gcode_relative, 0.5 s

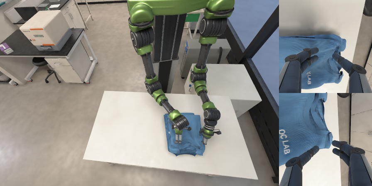R 593 -57 973, 45 -4 -89, 86 -24 44, 34, tips 0 -26 146, 12 25 147, -12 26 147. L 614 127 962, 11 -2 -99, 94 -33 11, 36, tips 0 27 145, 12 -26 146, -12 -26 146. Base. Camera 804 -296 1960, -56 1 -83, 13 99 -8

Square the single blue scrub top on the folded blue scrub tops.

T1 G91 G1 X-78.6 Y12.3 Z-11.6 A-0.5 B-0.5 C0.5 S35.2
T2 G91 G1 X-79.4 Y14.5 Z-3.2 A-0.1 B-1.7 C0.0 S35.7
